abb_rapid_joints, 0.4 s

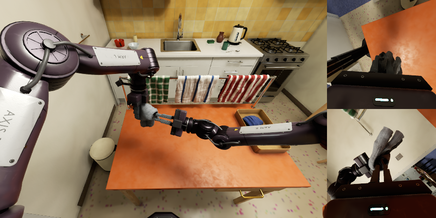R joints 85 43 -131 102 39 16 -151, 513 23 1162, 31 95 0, -63 21 -75, 10. L joints 114 0 -140 62 -76 55 31, 541 120 1146, -29 10 -95, 90 -30 -31, 14. Torso joints 893. Base. Head 0 46. Camera 138 -1 1605, 69 0 -72, 0 -100 0
T_ROB_R: MoveAbsJ [85.5,43.1,-130.8,101.9,39.4,15.8,-151.0], vmax, fine, tool0;
T_ROB_R: g_MoveTo 10.1;
T_ROB_L: MoveAbsJ [114.5,0.3,-139.6,62.4,-75.5,54.7,31.0], vmax, fine, tool0;
T_ROB_L: g_MoveTo 14.0;
Set_torso [893.2];
Set_base [0.0,0.0,0.0];
Set_head [0.0,45.9];

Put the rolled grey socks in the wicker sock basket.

T_ROB_R: MoveAbsJ [83.6,48.1,-127.8,104.1,36.0,18.7,-147.3], vmax, fine, tool0;
T_ROB_L: MoveAbsJ [114.5,0.3,-139.6,62.4,-75.5,54.8,30.9], vmax, fine, tool0;
T_ROB_L: g_MoveTo 10.6;
